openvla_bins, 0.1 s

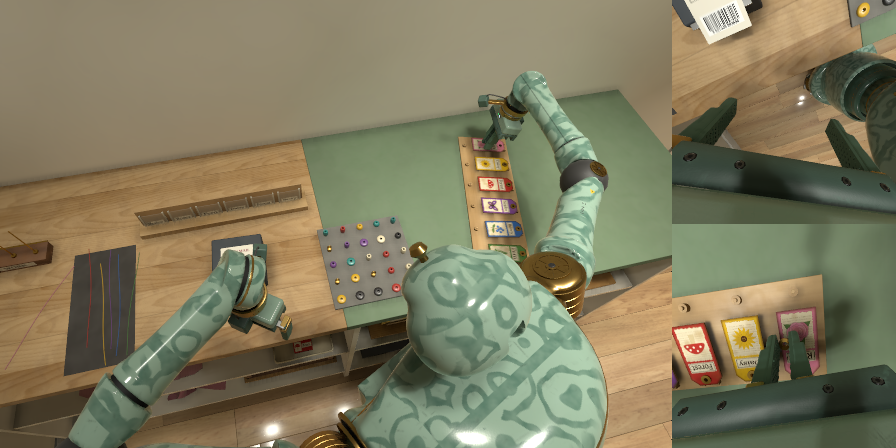R 446 -239 1218, -20 51 84, -4 -86 51, 13. L -149 186 792, -2 50 86, 92 34 -18, 110. Base. Camera 964, 2 -51 -86

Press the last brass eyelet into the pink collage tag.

138 125 129 127 136 143 16 128 128 128 128 128 128 255 128 128 128
